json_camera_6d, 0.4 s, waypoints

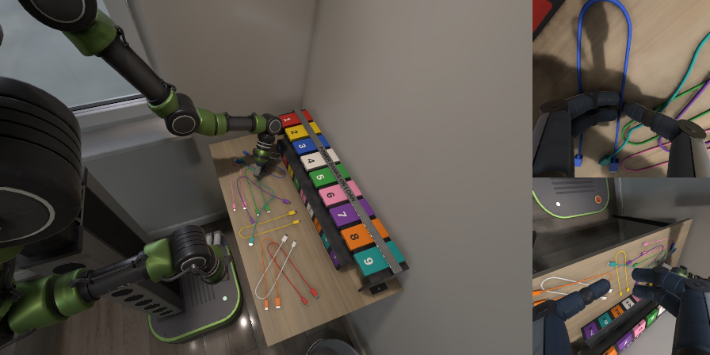R -127 214 745, 5 0 100, -27 -96 1, 25, tips 0 -22 130, 12 21 130, -12 21 130. L -16 -26 1133, -1 58 82, -42 74 -53, 6, tips 0 12 128, 12 -11 130, -12 -11 130. Base. Camera 910, 1 -58 -82
{"right": {"position": [-0.127, 0.214, 0.745], "rotation": [-0.962, 0.269, 0.049, -0.269, -0.963, 0.010], "gripper": 0.025, "thumb": [0.000, -0.022, 0.130], "index": [0.012, 0.021, 0.130], "middle": [-0.012, 0.021, 0.130]}, "left": {"position": [-0.016, -0.026, 1.133], "rotation": [0.907, 0.348, -0.236, -0.420, 0.738, -0.528], "gripper": 0.006, "thumb": [0.000, 0.012, 0.128], "index": [0.012, -0.011, 0.130], "middle": [-0.012, -0.011, 0.130]}, "base": [0.000, 0.000, 0.000]}

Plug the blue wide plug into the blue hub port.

{"right": {"position": [-0.127, 0.213, 0.745], "rotation": [-0.963, 0.265, 0.052, -0.265, -0.964, 0.011], "gripper": 0.025, "thumb": [0.000, -0.022, 0.130], "index": [0.012, 0.021, 0.131], "middle": [-0.012, 0.021, 0.131]}, "left": {"position": [-0.017, -0.025, 1.136], "rotation": [0.905, 0.352, -0.237, -0.424, 0.738, -0.524], "gripper": 0.000, "thumb": [0.000, 0.007, 0.129], "index": [0.012, -0.004, 0.130], "middle": [-0.012, -0.004, 0.130]}, "base": [0.000, 0.000, 0.000]}
